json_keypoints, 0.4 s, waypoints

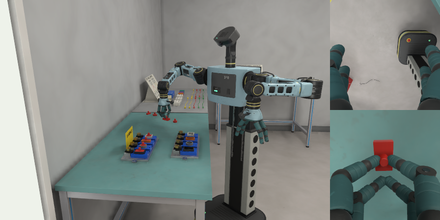R 292 -387 115, 0 -2 -100, 98 20 -1, 7, tips 19 -13 130, 19 10 131, -19 6 130, -19 -5 130. L 373 399 199, 0 0 -100, 0 -100 0, 112, tips 19 66 131, 19 -66 131, -19 -66 131, -19 66 131. Base. Camera 1345 1060 621, -57 -78 -25, -80 60 -3
{"right": {"points": [292.4, -385.6, 235.4, 278.6, -390.2, 115.5, 305.3, -384.7, 115.3], "thumb": [18.5, -13.2, 130.0], "index": [18.6, 10.2, 130.8], "middle": [-18.6, 5.7, 129.6], "ring": [-18.6, -5.0, 129.9]}, "left": {"points": [372.9, 398.9, 319.2, 372.8, 333.2, 199.1, 372.6, 464.9, 199.2], "thumb": [18.6, 66.1, 131.0], "index": [18.6, -66.1, 131.0], "middle": [-18.6, -66.1, 131.0], "ring": [-18.6, 66.1, 131.0]}, "base": [0.0, 0.0, 0.000]}

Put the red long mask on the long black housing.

{"right": {"points": [352.6, -231.0, 235.9, 343.3, -235.5, 115.9, 361.6, -227.4, 115.9], "thumb": [18.5, -1.3, 124.7], "index": [18.6, -9.0, 121.0], "middle": [-18.6, -10.2, 120.6], "ring": [-18.6, 10.8, 120.8]}, "left": {"points": [373.1, 399.2, 319.0, 373.1, 333.2, 199.0, 372.9, 464.9, 198.9]}, "base": [0.1, 0.0, 0.000]}
